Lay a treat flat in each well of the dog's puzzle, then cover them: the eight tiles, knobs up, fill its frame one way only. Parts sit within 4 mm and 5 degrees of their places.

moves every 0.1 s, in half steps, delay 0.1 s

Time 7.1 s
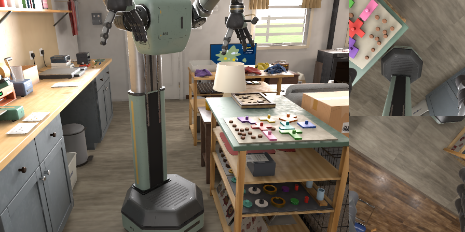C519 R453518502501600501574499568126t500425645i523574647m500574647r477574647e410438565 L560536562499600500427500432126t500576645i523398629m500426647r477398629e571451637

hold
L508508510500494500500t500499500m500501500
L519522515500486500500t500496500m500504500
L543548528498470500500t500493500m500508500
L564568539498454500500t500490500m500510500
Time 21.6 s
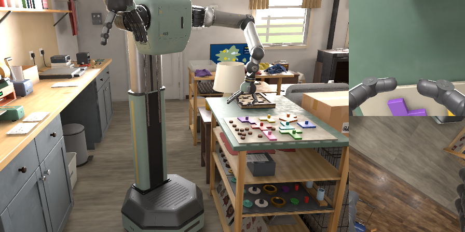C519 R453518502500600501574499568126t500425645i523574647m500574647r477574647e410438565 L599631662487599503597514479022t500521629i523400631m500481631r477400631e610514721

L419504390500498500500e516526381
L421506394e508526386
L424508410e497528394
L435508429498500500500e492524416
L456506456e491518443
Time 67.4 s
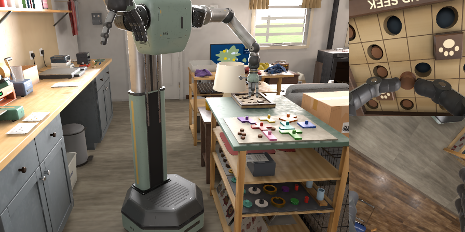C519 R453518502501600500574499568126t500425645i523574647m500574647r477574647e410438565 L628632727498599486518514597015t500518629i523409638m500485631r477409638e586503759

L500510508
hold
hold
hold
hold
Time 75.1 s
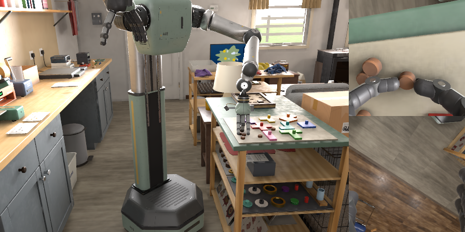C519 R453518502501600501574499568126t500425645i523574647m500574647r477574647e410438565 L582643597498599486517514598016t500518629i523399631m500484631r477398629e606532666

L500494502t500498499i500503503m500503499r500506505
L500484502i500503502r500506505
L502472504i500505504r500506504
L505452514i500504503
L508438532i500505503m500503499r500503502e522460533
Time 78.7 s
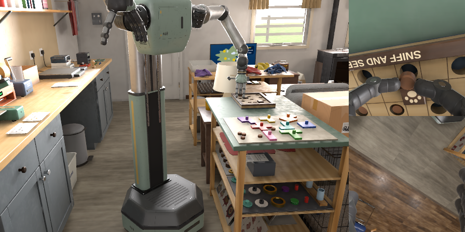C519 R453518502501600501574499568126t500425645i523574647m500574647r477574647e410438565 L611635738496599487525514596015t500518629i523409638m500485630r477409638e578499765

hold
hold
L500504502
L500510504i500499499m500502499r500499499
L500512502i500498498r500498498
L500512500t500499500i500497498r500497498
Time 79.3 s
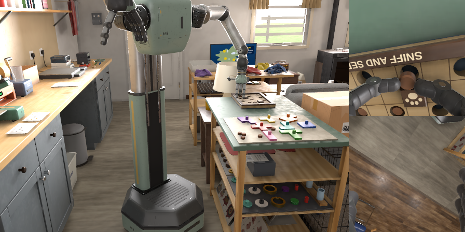C519 R453518502501600500574499568126t500425645i523574647m500574647r477574647e410438565 L611636738496599487525514596015t500518629i523409638m500485630r477409638e579499764

L498512500i500497498m500502500r500497498
L498508502i500497498r500497498
hold
Li500498499r500498499
hold
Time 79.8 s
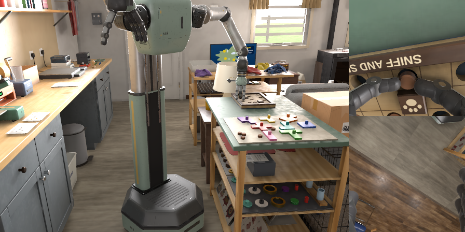C519 R453518502500600500574499568126t500425645i523574647m500574647r477574647e410438565 L611639738496599487525514596015t500518629i523405635m500485631r477405635e581501763

Li500499499r500499499
L498500500m500501499
Lt500499500m500501500
L498500500t500501500m500499500
hold
hold
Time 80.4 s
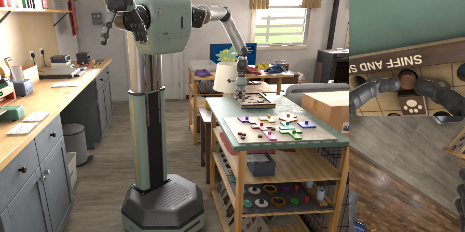C519 R453518502501600500574499568126t500425645i523574647m500574647r477574647e410438565 L611639738496599487525514596015t500518629i523404634m500485631r477404634e581501763

L498488498t500503500i500497498m500497500r500497498
L496474490i500496497m500496500r500496497e481496513
L494462466498502500500i500495496r500495496
L491458435
L489472405500502500500i500497498r500497498
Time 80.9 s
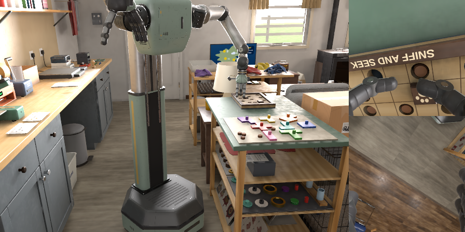C519 R453518502500600500574499568126t500425645i523574647m500574647r477574647e411438565 L610633733496599486525514596022t500521629i523400631m500481631r477400631e578499765

L486488379500504500500
L482496367500504500500i500499499
L480498367500504500500
L479498365500504500500r500499499
L474498369500504500500
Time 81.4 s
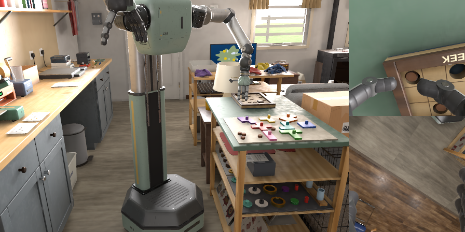C519 R453518502500600501574499568126t500425645i523574647m500574647r477574647e411438565 L606631698496599486529514595023t500521629i523398629m500480631r477399630e588504757

L474498373500504500500
L472498368500504500500e565534405
L470498368500504500500e561532391
L470498366500504500500e556528385
L466500370500504500500e546528380
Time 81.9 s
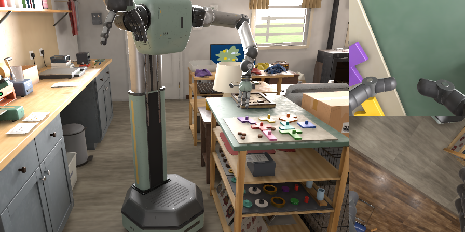C519 R453518502500600500574499568126t500425645i523574647m500574647r477574647e410438565 L599631662495599487532514594023t500521629i523398629m500480631r477399630e605513734

L464498370e534530376
L464500372498504500500e524524375
L460502374
L460502374500504500500
L458504372500504500500
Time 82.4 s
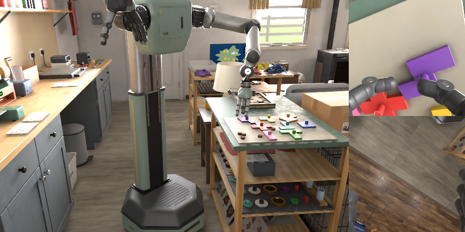C519 R453518502501600500574499568126t500425645i523574647m500574647r477574647e410438565 L590631626495599487535514593023t500521629i523398629m500480631r477399630e613520699

L458504372500504500500
L458504380500504498500e470516374
L459504392498504498500e465510388
L464504408
L477502443498502500500
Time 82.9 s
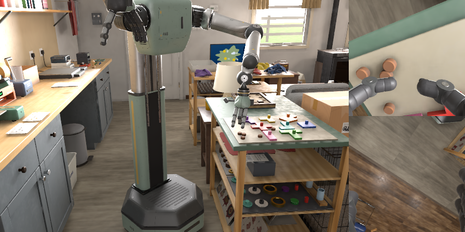C519 R453518502501600501574499568126t500425645i523574647m500574647r477574647e410438565 L579633593495599488539514591023t500521629i523398629m500480631r477399630e607526664

L487500473
L496498494
L500498500
hold
hold
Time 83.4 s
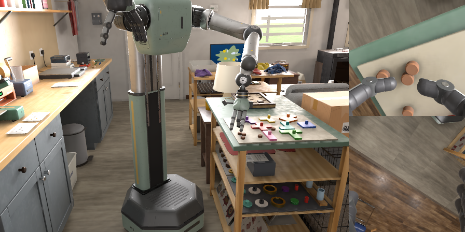C519 R453518502501600501574499568126t500425645i523574647m500574647r477574647e410438565 L576634586495599487539514591023t500521629i523398629m500480631r477399630e603527657

hold
hold
L500498506
L502498508
hold
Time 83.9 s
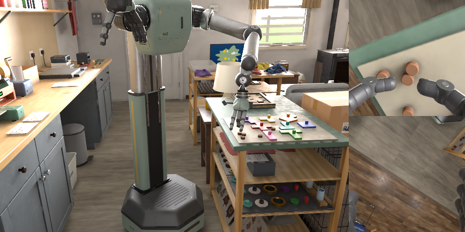C519 R453518502501600501574499568126t500425645i523574647m500574647r477574647e410438565 L576634586495599487539514591023t500521629i523398629m500480631r477399630e603527657

hold
hold
L500514502
L500528502
L500534502
L502532502500500500500
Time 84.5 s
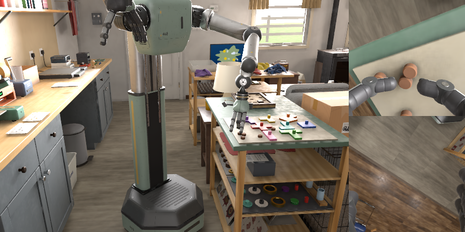C519 R453518502501600501574499568126t500425645i523574647m500574647r477574647e410438565 L576637587495599487539514591023t500521629i523398629m500480631r477399630e603529657

L500522504
L500512502
L500506502
hold
hold
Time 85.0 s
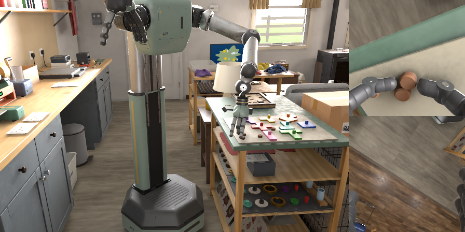C519 R453518502501600501574499568126t500425645i523574647m500574647r477574647e410438565 L576643587495599487539514591023t500521629i523398629m500480631r477399630e601533656

L500500502t500498500m500502500
Lt500495500m500506500
hold
Lt500496500m500506499
Lt500501500m500502499
Lt500500499i500503503m500504498r500501500
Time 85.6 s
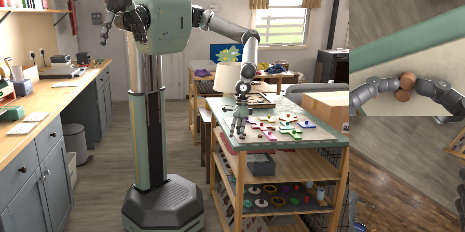C519 R453518502501600501574499568126t500425645i523574647m500574647r477574647e410438565 L576643587495599487539514591016t500518629i523398629m500484632r477399630e601533656

Li500505504r500502502
L500494502t500498498i500506505r500503503
L500484504i500506505r500502501
L502472506i500506505r500502501
L503454514t500498499r500502501e515470511
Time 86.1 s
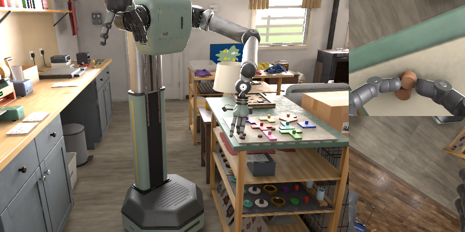C519 R453518502501600501574499568126t500425645i523574647m500574647r477574647e410438565 L576642586495599487539514591015t500519629i523402633m500486631r477402633e601532656

L509440528i500502501r500505503
L519448559
L528468589
L535486610i500502501m500503499r500502502
L542496624e529482612
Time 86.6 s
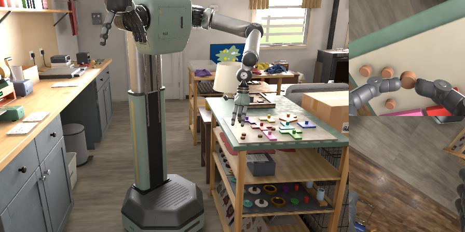C519 R453518502501600501574499568126t500425645i523574647m500574647r477574647e410438565 L580630598495599487539514591015t500518629i523407637m500486631r477408637e609524669

L540500628e520480617
L540498626e510480621
L540500626e500480622
L540500626e490478624
L540500626e480476621
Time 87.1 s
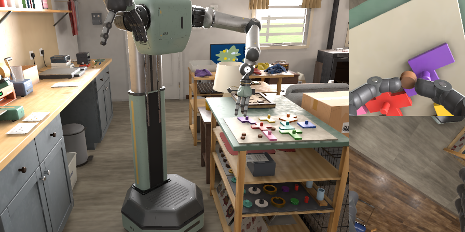C519 R453518502501600501574499568126t500425645i523574647m500574647r477574647e410438565 L591629633495599487539514591015t500518629i523409638m500486631r477409638e614519703

L542500628
L540500628
L538500626
L538500624502498500500
L540500626
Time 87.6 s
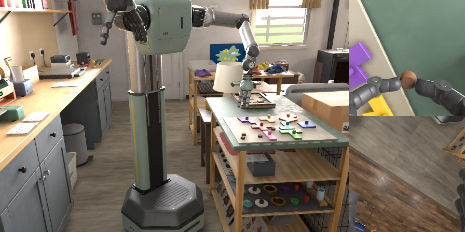C519 R453518502501600501574499568126t500425645i523574647m500574647r477574647e410438565 L601629664495599487539514591015t500518629i523409638m500486631r477409638e604512736

L540498626
L540498624
L540500626
L538500624
L538498624e462488536
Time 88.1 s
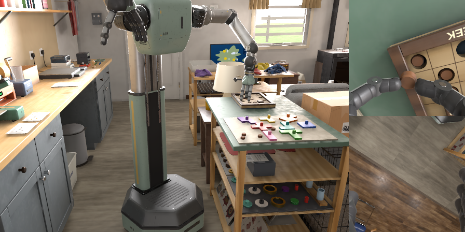C519 R453518502501600501574499568126t500425645i523574647m500574647r477574647e410438565 L614629702495599487538514591015t500518629i523409638m500486631r477409638e590504756

L540498624e466492530
L538500620
L534504618
L531514604
L524522577
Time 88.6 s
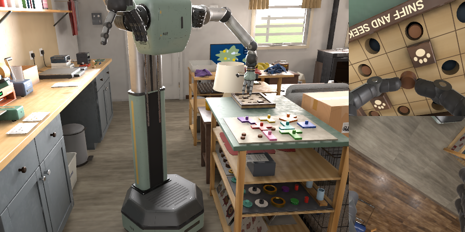C519 R453518502501600500574499568126t500425645i523574647m500574647r477574647e410438565 L624629736494599487539514591015t500518629i523409638m500486631r477409638e582501762

L514522545
L505516520
L500508506
hold
hold
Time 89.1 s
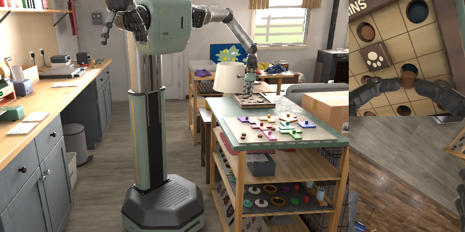C519 R453518502500600501574499568126t500425645i523574647m500574647r477574647e410438565 L629635748495599487539514591015t500518629i523409638m500486631r477409638e585503760

hold
hold
hold
L496498498
hold
hold
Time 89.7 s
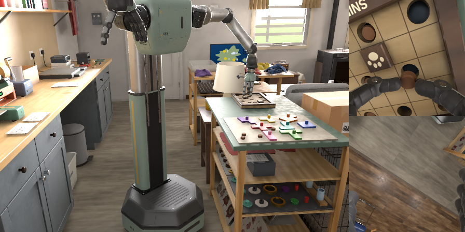C519 R453518502500600500574499568126t500425645i523574647m500574647r477574647e410438565 L628635747495599488538513591015t500518629i523409638m500486631r477409638e585503760

hold
L500504500498500500500t500499500m500502499
L500510500t500501500m500501500
L500514500t500499500m500501500
L498514500t500499500m500501500
L498512500t500499500m500500499
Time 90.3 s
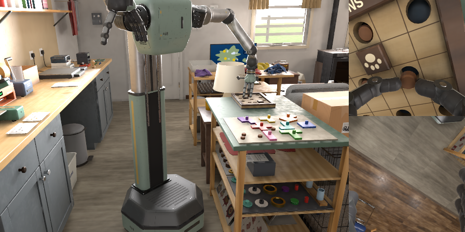C519 R453518502501600500574499568126t500425645i523574647m500574647r477574647e410438565 L629637747495599487538514591015t500519629i523409638m500486631r477409638e586504759

L498508502m500500499
hold
hold
Lm500501500
hold
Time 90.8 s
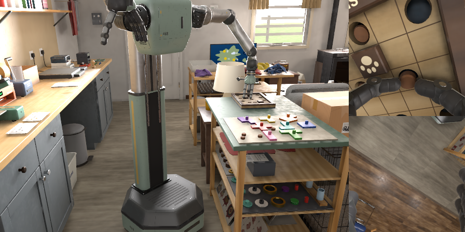C519 R453518502500600500574499568126t500425645i523574647m500574647r477574647e410438565 L629639747495599487538514591015t500518629i523409638m500485631r477409638e588505757

Lt500502499m500499500
L498500500t500505499m500496500
hold
Lt500502500i500494496m500496500r500494496
Lt500499501i500492494m500498500r500491494
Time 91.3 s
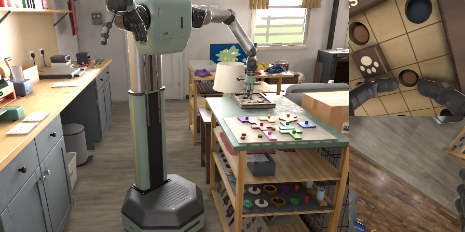C519 R453518502501600500574499568126t500425645i523574647m500574647r477574647e410438565 L629639747495599487538514591021t500521628i523409638m500483631r477409638e588505757

L496486498t500499501i500491493r500491493
L494474490500498500500i500493495
L492462466r500496496
L487458435500496500500i500497498r500496496
L481470405500494500500
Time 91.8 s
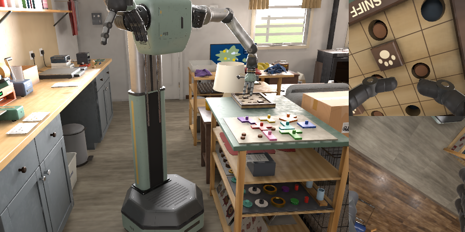C519 R453518502500600500574499568126t500425645i523574647m500574647r477574647e410438565 L628633742495599487537514592023t500521629i523398630m500481631r477401632e585503760

L476488381500494500500r500498498
L476496369500494500500
L477498365500494502500
L474498367500494502500
L474498369500494500500r500495496
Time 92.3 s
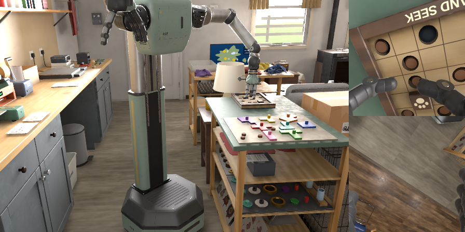C519 R453518502500600501574499568126t500425645i523574647m500574647r477574647e411438565 L622631708495599487532514594023t500521629i523398630m500481631r477402634e589504756

L474498367500494500500
L474498369500492500500r500497497
L474498369498492500500r500497497
L474498367498494500500r500497497e551526408
L476498369500494500500e549522396
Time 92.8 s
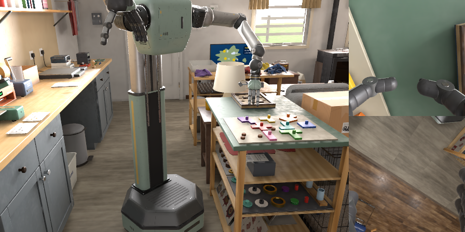C519 R453518502500600500574499568126t500425645i523574647m500574647r477574647e410438565 L615631670496599486525514596023t500521629i523398630m500481631r477401633e602512739

L476498369500494498500
L474500369500494500500
L474500367500494500500r500496496
L474500369500492500500
L474502367498492500500e506522374
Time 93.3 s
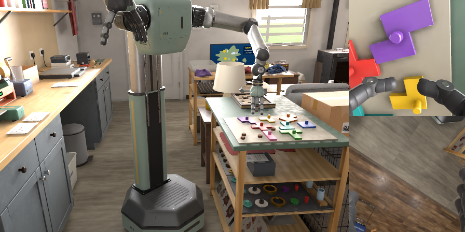C519 R453518502500600500574499568126t500425645i523574647m500574647r477574647e410438565 L609631633497599487519514597023t500521629i523398630m500481631r477400632e613519709

L475504365498494500500e496520370
L476502367500494498500e484520371
L474502371500494498500e474518375
L474504373498494500500
L478504385498494500500
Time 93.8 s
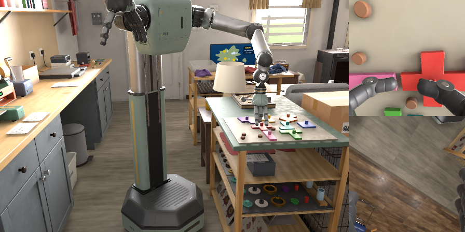C519 R453518502501600501574499568126t500425645i523574647m500574647r477574647e410438565 L602633596498599486513514598023t500521629i523398630m500481631r477400631e610525674

L481502405500494500500
L487500437
L493500470
L498500492
hold
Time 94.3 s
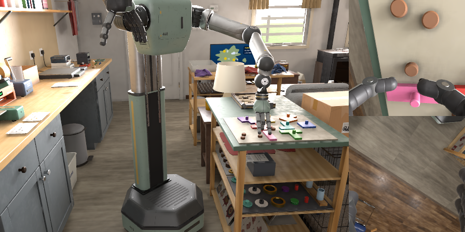C519 R453518502501600501574499568126t500425645i523574647m500574647r477574647e410438565 L599634576498599487510513599023t500521629i523398630m500481631r477400631e601528652

hold
hold
L500498502
hold
L502498504
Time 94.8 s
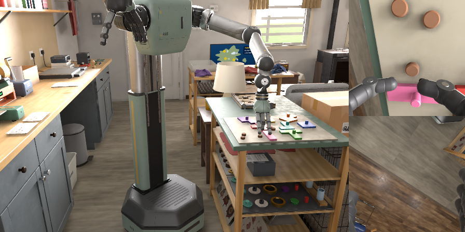C519 R453518502501600501574499568126t500425645i523574647m500574647r477574647e410438565 L599634576498599486510514599023t500521629i523398630m500481631r477400631e601528652

hold
L502498504
hold
hold
hold
L500512504
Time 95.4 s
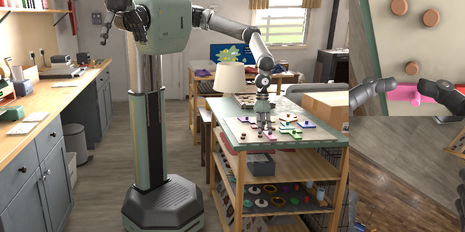C519 R453518502501600501574499568126t500425645i523574647m500574647r477574647e410438565 L599634577498599486510514599023t500521629i523398630m500481631r477400631e601528652

L500526504
L500534504
L502534502
L502524502
L500514504
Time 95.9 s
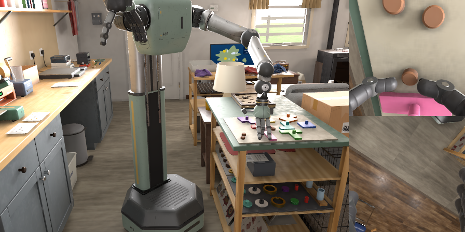C519 R453518502501600501574499568126t500425645i523574647m500574647r477574647e410438565 L599641577498599486510514599023t500521629i523398630m500481631r477400631e598532651

hold
hold
hold
L500500502t500496500m500504500r500497498
Lt500495500m500505500
L498500502t500495500m500505500
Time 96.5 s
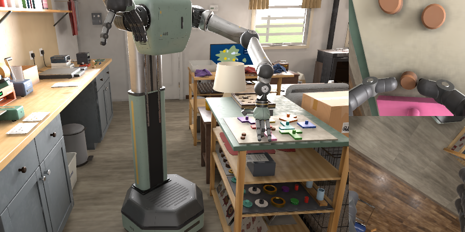C519 R453518502501600501574499568126t500425645i523574647m500574647r477574647e410438565 L599643577498599486510514599022t500521629i523398630m500481631r477400631e598533651

Lt500496500m500505500
Lt500501499m500502498
Lt500500499i500502502m500504498r500504503
L500498504i500504503r500506505
L500494504t500498499i500504504r500506505
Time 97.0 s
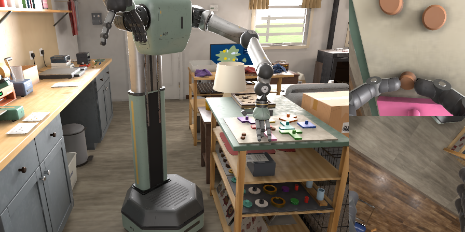C519 R453518502501600501574499568126t500425645i523574647m500574647r477574647e410438565 L599643577498599486510514599015t500518629i523398630m500485631r477398630e598533651

L500484502i500504503r500505504
L500472504i500505504r500506504e508480502
L503452514498498500500
L509438528
L517450559500496500500
